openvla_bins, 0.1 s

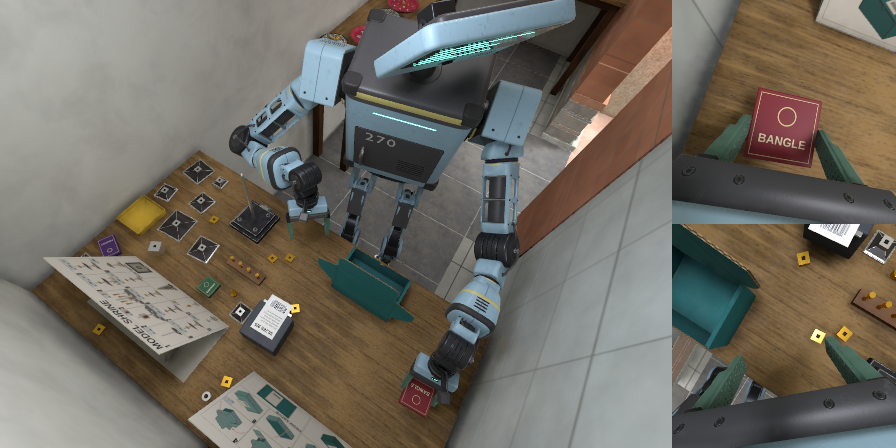R -85 28 1085, 0 76 65, -98 13 -15, 99. L 230 466 957, -28 78 57, -88 -44 18, 79. Base. Camera 1116, 6 -50 -86

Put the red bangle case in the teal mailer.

128 128 128 128 128 128 230 129 125 125 128 128 128 163 128 128 128
